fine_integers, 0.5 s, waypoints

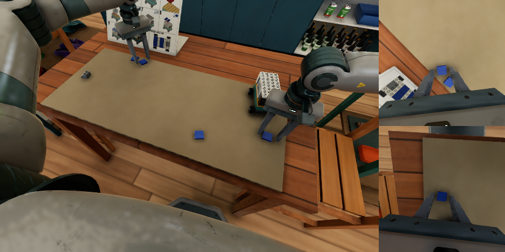R 465 -168 36, 0 0 -100, 19 98 0, 50. L 734 427 36, 0 0 -100, -79 62 0, 50. Base. Camera 123 20 512, 52 15 -84, 27 -96 0
46519,-16804,3614,-3008,-31255,-11,5016,73433,42742,3646,13734,-28252,83,5020,0,0,0

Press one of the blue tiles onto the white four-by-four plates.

46511,-16801,3658,-3005,-31258,-20,5016,73373,42729,2626,13732,-28250,89,5020,3,2,3
